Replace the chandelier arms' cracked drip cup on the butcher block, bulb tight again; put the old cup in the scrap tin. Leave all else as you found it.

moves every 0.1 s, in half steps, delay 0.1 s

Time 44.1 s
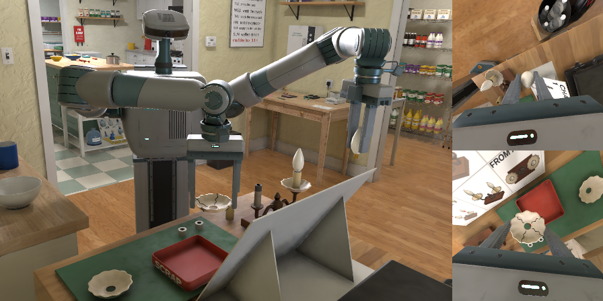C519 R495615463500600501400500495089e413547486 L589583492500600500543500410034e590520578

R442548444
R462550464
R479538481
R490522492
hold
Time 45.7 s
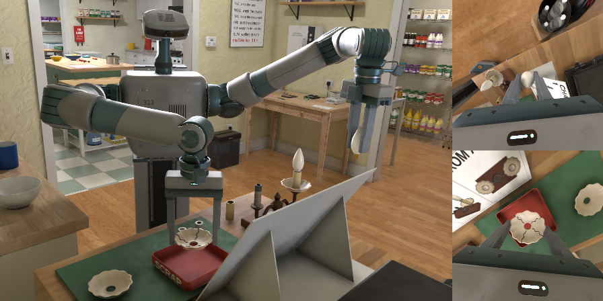C519 R485634454500600500400500495089e405559481 L589583492500600500543500410034e590520578

R497552501
R497540501
R497530501
R497520503
hold
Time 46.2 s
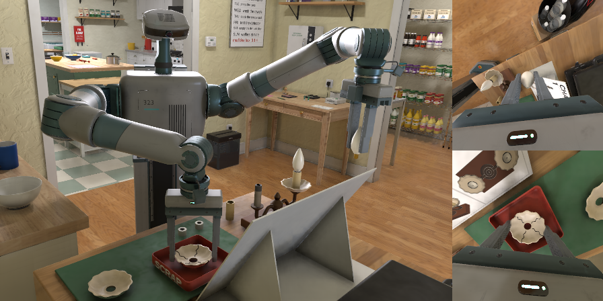C519 R485645454500600500400500495089e405565481 L589583492500600500543500410034e590520578

hold
hold
R497498501
hold
R497498501500500500514
hold
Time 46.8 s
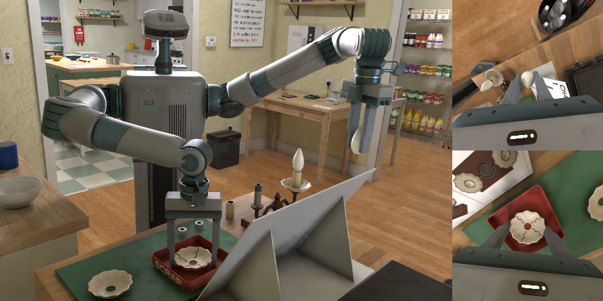C519 R485646454500600500400500495089e405566481 L589583492500600500543500410034e590520578

hold
hold
R497484501
R494462500
R479438492
R457420479500500500503
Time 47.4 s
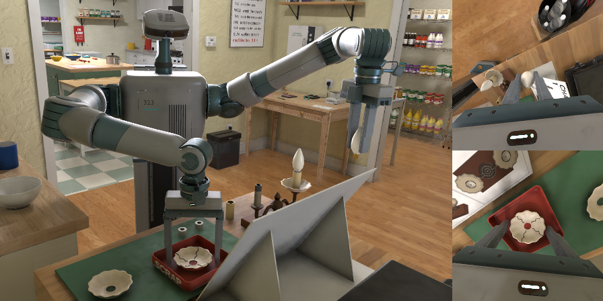C519 R485645454500600500400500495103e405565481 L589583492500600500543500410034e590520578

R431422463500500500505
R407434447
R389448438500500500503e425474499
R378456432
R375460429
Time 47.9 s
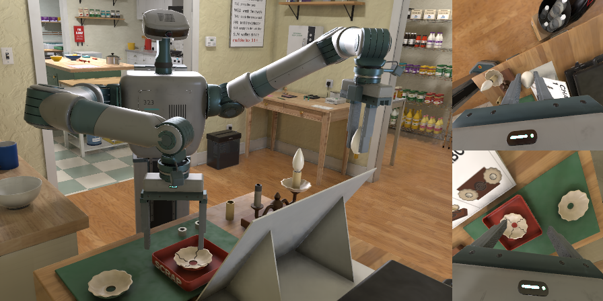C519 R472631446500600500400500495111e394558481 L589583492500600500543500410034e590520578

R376464432
R383478436
R394498442
R416526455
R443548470
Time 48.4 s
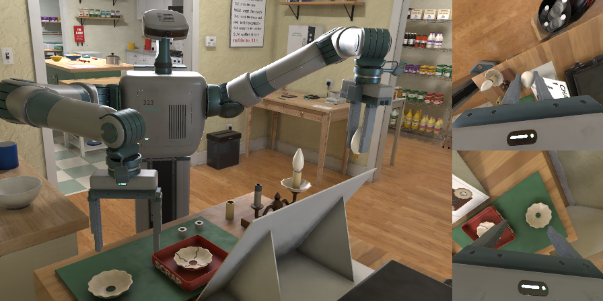C519 R449626433500600500400500495111e378556481 L589583492500600500543500410034e590520578

R468552483
R485538494
hold
hold
hold
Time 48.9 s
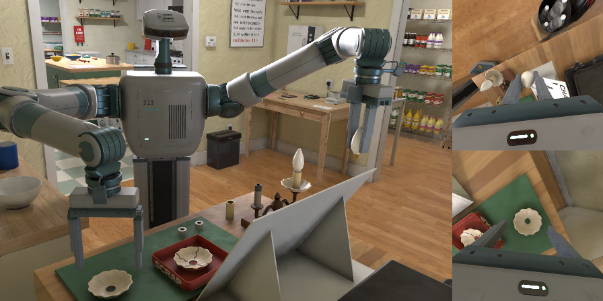C519 R442634428500600500400500495111e374561481 L589583492500600500543500410034e590520578

R497500501
hold
hold
hold
R497512503
R497528503500500500496
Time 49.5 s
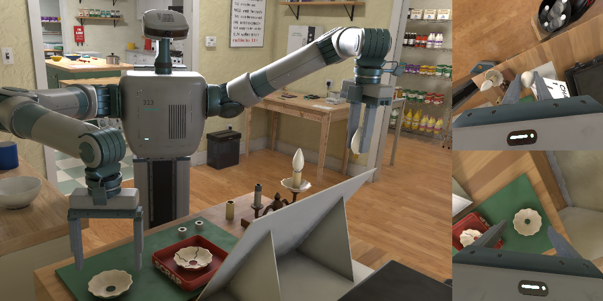C519 R442634428500600499400500495111e374561481 L589583492500600500543500410034e590520578

R497546503
R499556504
R499554504
R499548504e508526497
R497532503e508518497
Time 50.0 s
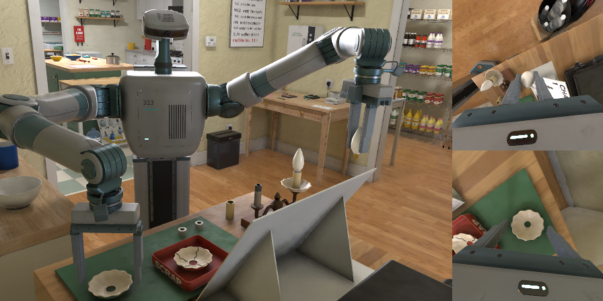C519 R442643429500600500400500495107e375565480 L589583492500600500543500410034e590520578

Re507506498
R497506503
hold
R499500502
hold
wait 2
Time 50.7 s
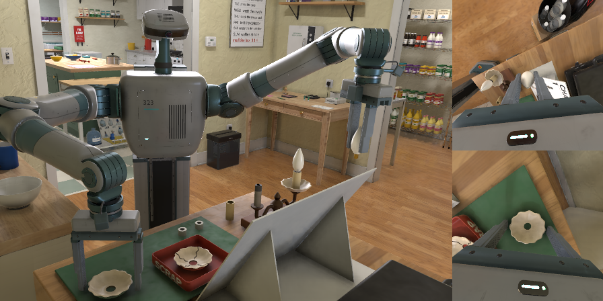C519 R442647429500600500400500495107e375567480 L589583492500600500543500410034e590520578

R497498503500500500480
hold
hold
hold
R497498501501500498496
hold
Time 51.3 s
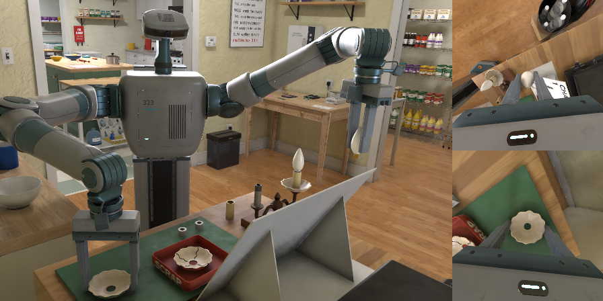C519 R442647429500600500400500495091e375567480 L589583492500600500543500410034e590520578

hold
hold
R505488508
R514478514
R531468527
R546462541500502500500
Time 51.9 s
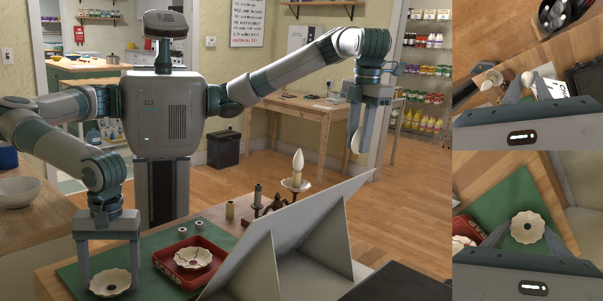C519 R443646429500600500400500495091e375566480 L589583492500600500543500410034e590520578

R566456557
R583450570
R594446579500502500500
R597442582
R600442585500502500500
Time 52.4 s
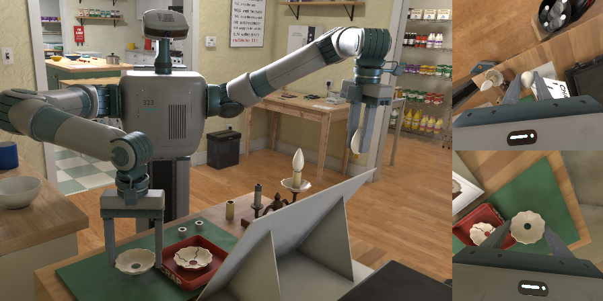C519 R456638440500600500400500496091e381561480 L589583492500600500543500410034e590520578

R600442585
R600442585e580462509
R598442584502502501500e583462512
R601440583e588460516
R600440585501502498500
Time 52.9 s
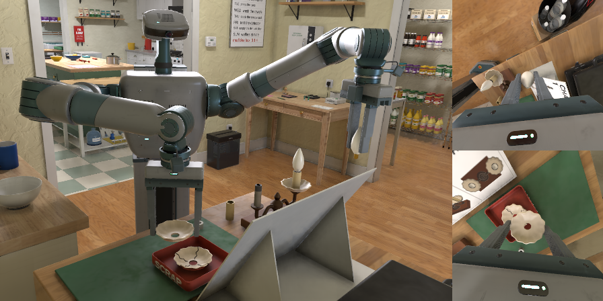C519 R476626456500600499400500498091e395553481 L589583492500600500543500410034e590520578

R600440585501502498500
R598442584
R600442585500502500500
R601442583500502500500
R600442585500502500500
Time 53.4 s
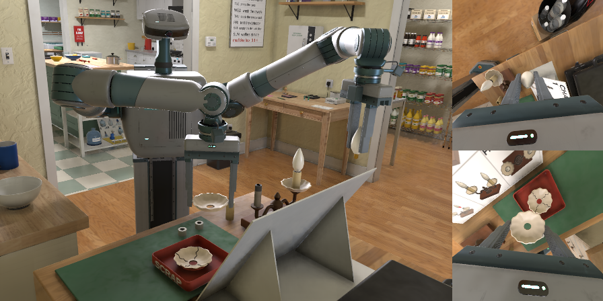C519 R497615473500600500400500499091e412546486 L589583492500600500543500410034e590520578

R598442584
R595444581501502498500
R592448578
R583464570
R571486561498502499500e577492544
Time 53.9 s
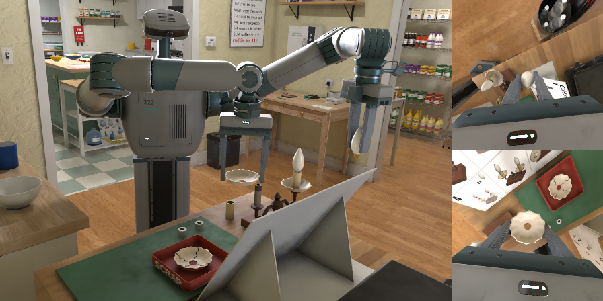C519 R516604489500600500400500501091e431540495 L589583492500600500543500410034e590520578

R549516544
R530534528
R511534515
R502522507501500498500
hold
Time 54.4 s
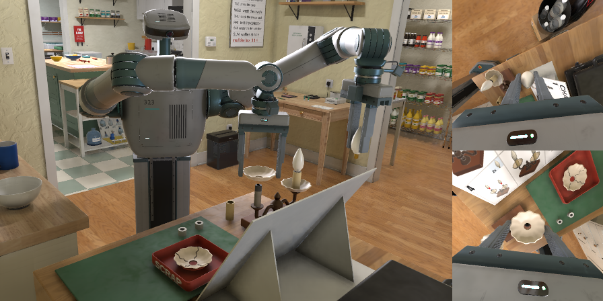C519 R527606497500600499400500501091e441540500 L589583492500600500543500410034e590520578

hold
hold
hold
R497508501
R497516503
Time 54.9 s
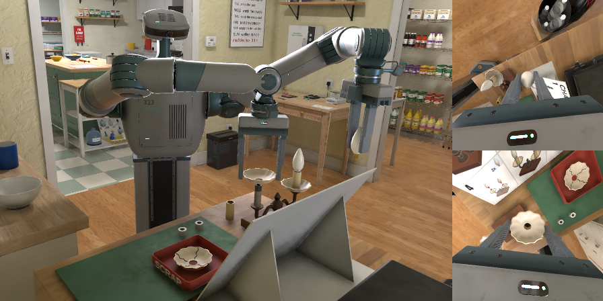C519 R527608497500600500400500501091e441541500 L589583492500600500543500410034e590520578

R497524503
R497524503
hold
R497508503
hold
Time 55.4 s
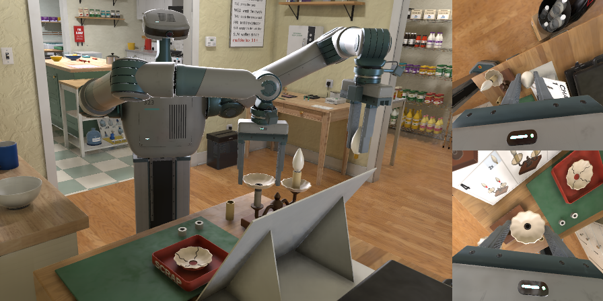C519 R527612497500600500400500501091e441543499 L589583492500600500543500410034e590520578

hold
hold
R497518501
R497540501
R497560501
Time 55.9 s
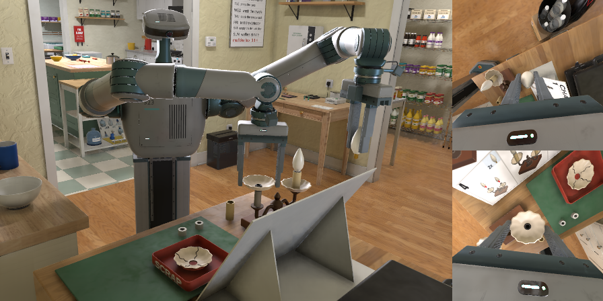C519 R527613497500600500400500501091e441543499 L589583492500600500543500410034e590520578

R497568501
R497560501
R497546503
R497528503
hold
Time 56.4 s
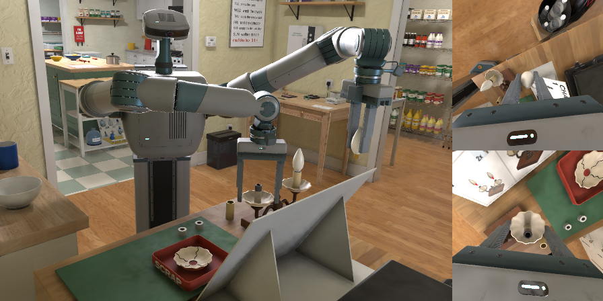C519 R527625497500600500400500501091e442550497 L589583492500600500543500410034e590520578

hold
hold
hold
R497502501500500500517
hold
hold
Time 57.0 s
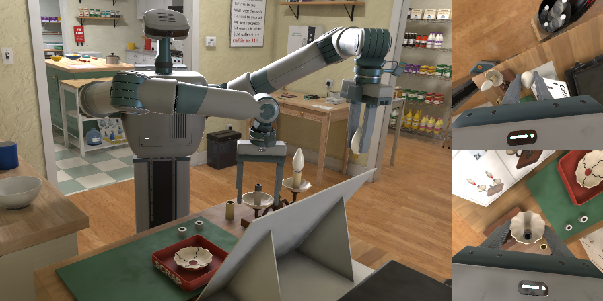C519 R527626497500600500400500501091e442551496 L589583492500600500543500410034e590520578

hold
R497484503
R497462503
R493434508
R485410516
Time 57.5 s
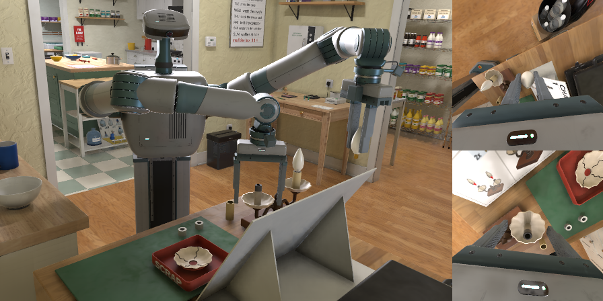C519 R527625497500600500400500501108e442550497 L589583492500600500543500410034e590520578

R472406534500500500461
R454416559e464438504
R437442576500500500460
R427468590500500500481
R425502589
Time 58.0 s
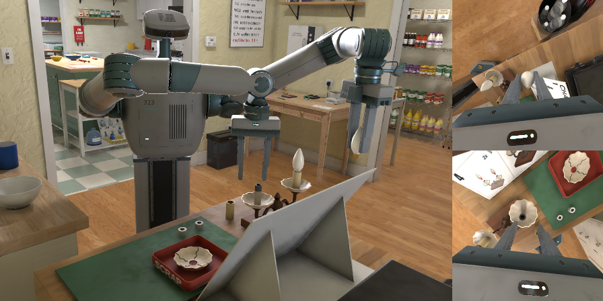C519 R521609505500600499400500501053e436539497 L589583492500600500543500410034e590520578

R433536581
R448568564
R467592541
R481600523e508550484
R491592512
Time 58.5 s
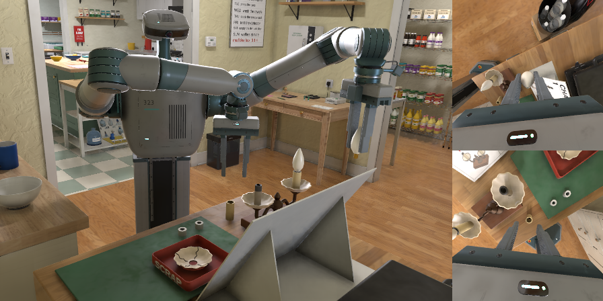C519 R510616519501600499400501501050e429538494 L589583492500600500543500410034e590520578

R493570506
R497542503
hold
hold
R497500501
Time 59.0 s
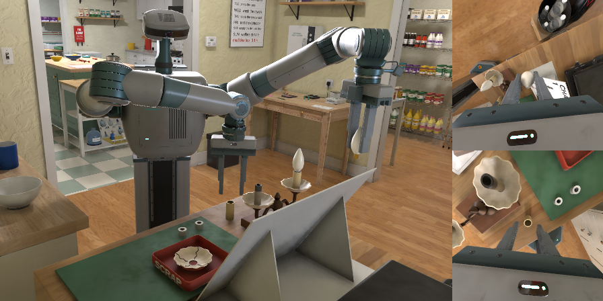C519 R509630520500600500400500501050e430545492 L589583492500600500543500410034e590520578

hold
hold
R497514501500500500497
R496530500500500500494
R496548500
R496558500
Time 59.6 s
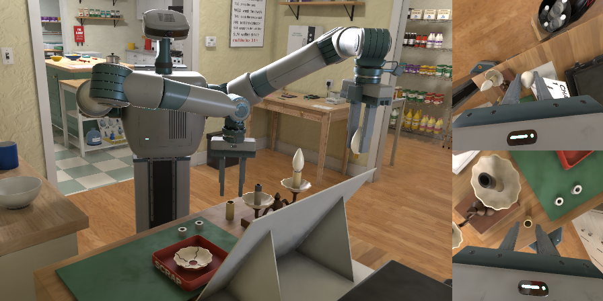C519 R509632520500600500400500501044e431546492 L589583492500600500543500410034e590520578

R497558503
R497550501
R497536503
hold
hold
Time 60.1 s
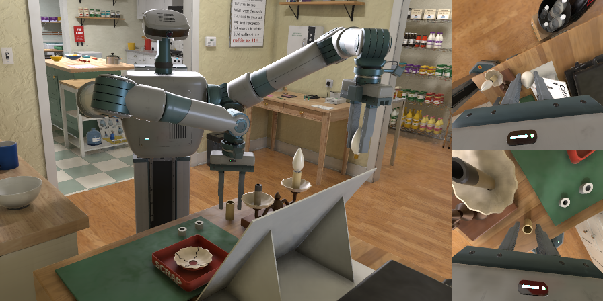C519 R509642520500600500400500501044e432553491 L589583492500600500543500410034e590520578

R497502501
hold
hold
hold
R497498501500500500479
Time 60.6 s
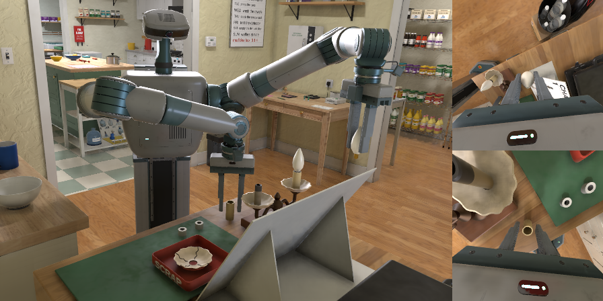C519 R509644520500600500400500501044e432554491 L589583492500600500543500410034e590520578

hold
hold
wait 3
R499476502
R500452500
R505418493
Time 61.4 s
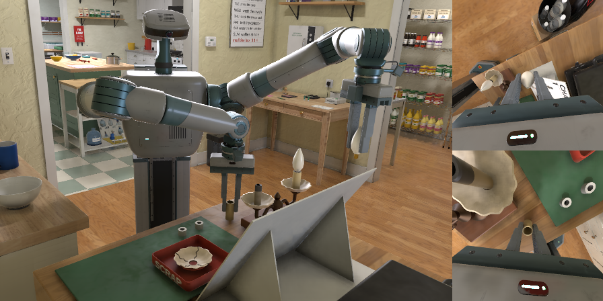C519 R509643520500600500400500501024e432553491 L589583492500600500543500410034e590520578

R509394486e495444513
R518380475e497438518
R525374467
R533374457
R537376452
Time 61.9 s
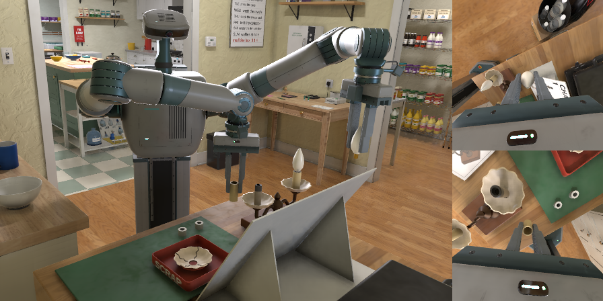C519 R512624516500600500400500501024e431543493 L589583492500600500543500410034e590520578

R541378449
R541380447
R539384448
R538394450
R535422453
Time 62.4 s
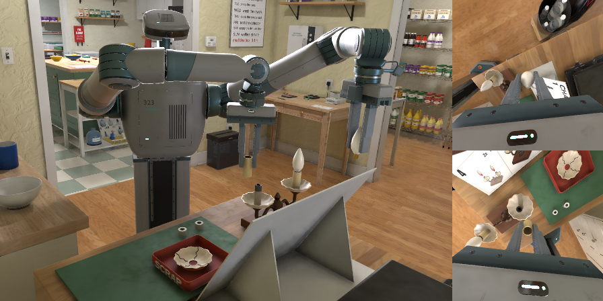C519 R520600506500600500400500501024e435534499 L589583492500600500543500410034e590520578

R533456457
R523504468
R513542482
R504562491
R499562497
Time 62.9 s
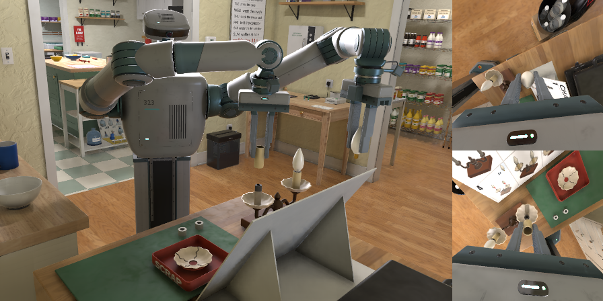C519 R526593498500600500400500501024e442534503 L589583492500600500543500410034e590520578

R497544501
R497524501
R497510503
hold
hold
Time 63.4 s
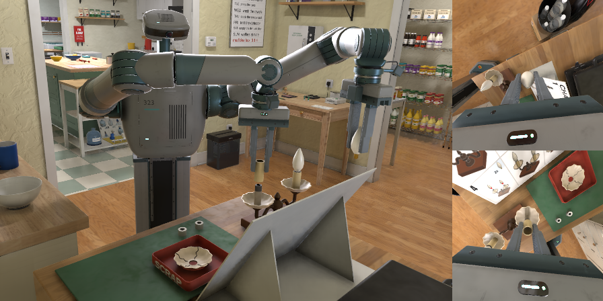C519 R527602497500600500400500501024e441539501 L589583492500600500543500410034e590520578

hold
R499504502
R499508504
R499514504
R499516504e506506500
R497518503
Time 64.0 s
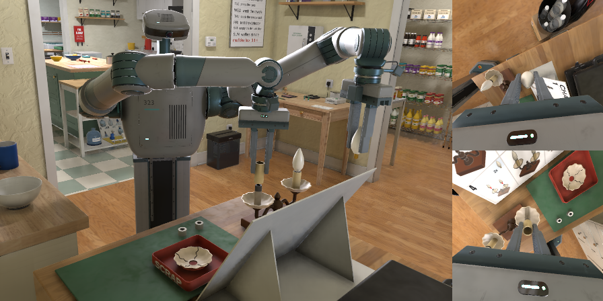C519 R527603498500600500400500501024e441539500 L589583492500600500543500410034e590520578

R497518503
hold
hold
hold
R497500501
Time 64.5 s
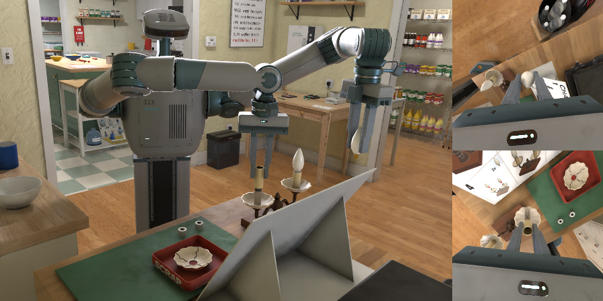C519 R527607498500600500400500501024e441540500 L589583492500600500543500410034e590520578

hold
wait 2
R497516503
R497536503
R497556503
R497562501
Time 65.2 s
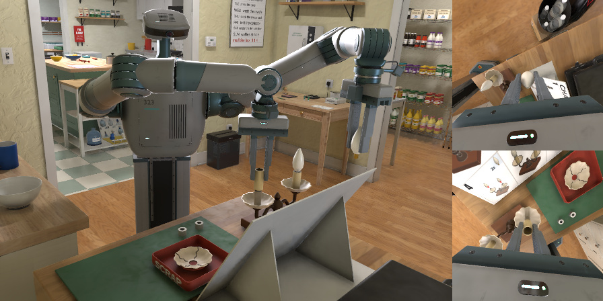C519 R527609498500600500400500501024e441541499 L589583492500600500543500410034e590520578

R497558501
R497542501
R497524503
hold
hold
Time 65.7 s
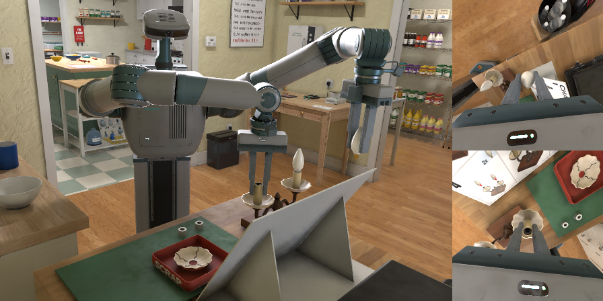C519 R527619498500600500400500501024e442547498 L589583492500600500543500410034e590520578

hold
hold
hold
R497498503500500500522
hold
hold
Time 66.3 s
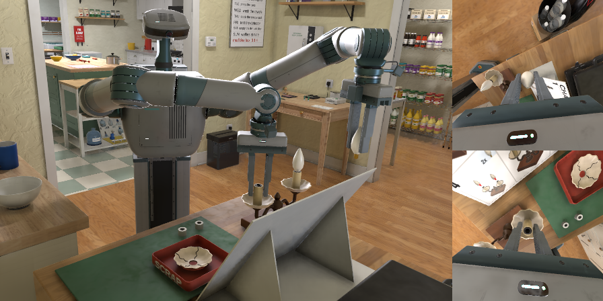C519 R527620498500600500400500501044e442547497 L589583492500600500543500410034e590520578

R497498501
R497494501
R497478501
R496454500 L495498502
R488422498 L488496504
R474398494 L474496505
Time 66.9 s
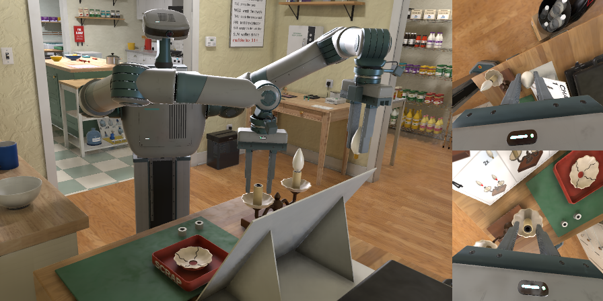C519 R527616498500600500400500501046e442546498 L589583492500600500543500410034e590520578

R449394489 L450500509
R423404483 L422506509
R396428475e407458473 L392512513500502500500
R378452471e391468467 L372514516
R369470467e381478465 L359516517499502502500
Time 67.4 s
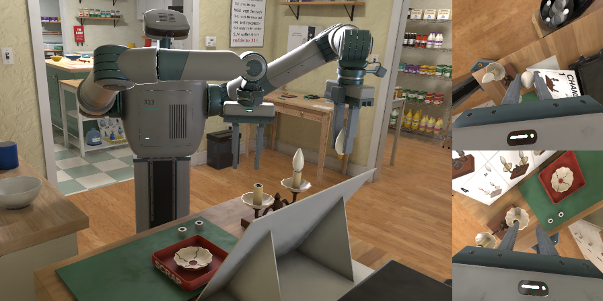C519 R515598494500600500400500501046e431536496 L577584493501600500543500410034e588518578

R365480468e376488466 L356518518
R365486468e377494470 L354520517
R365488468e374498476 L354520517499502502500
R366488468 L356518518
R368488469 L364520519
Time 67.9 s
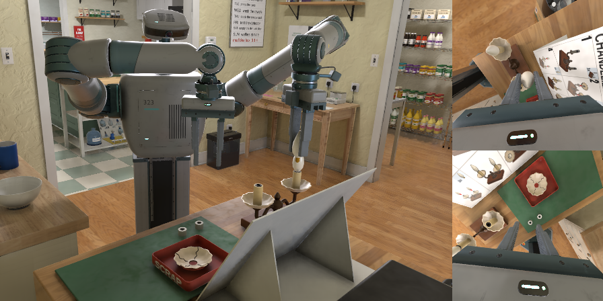C519 R489595487500600499400500501046e406532490 L549588496501600500542499409034e583512575

R384490473 L382528517e461484457
R402494478 L403540514
R428506486 L434552509
R452516490 L459556506501502503500
R474518496 L480544503
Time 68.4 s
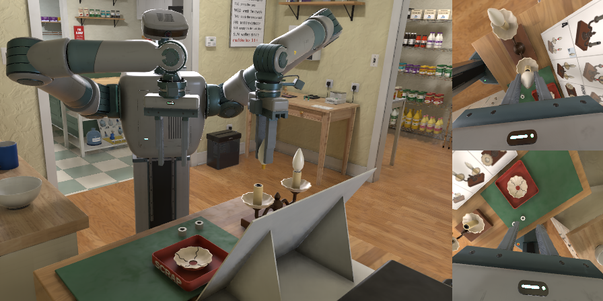C519 R469594482500600500400500501046e385533488 L528596498501600500541499409034e575508568

hold
R494504500 L497510503
hold
hold
hold
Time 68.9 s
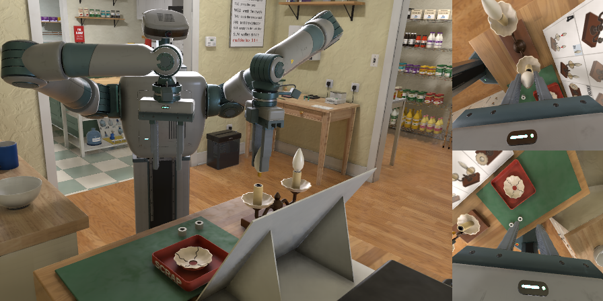C519 R466596481500600500400500501046e382535487 L527600499500600500541500409034e575509565

hold
hold
R499500504
hold
hold
R499498502
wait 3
L496512499
L496524494
